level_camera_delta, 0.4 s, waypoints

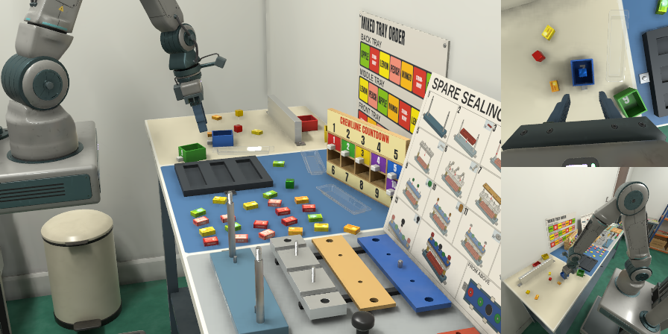R -137 500 1634, 21 98 2, 8 0 -100, 55. Base. Camera 558, -1 36 93, 100 3 0

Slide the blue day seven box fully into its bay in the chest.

R504521500500500500476 B500500500
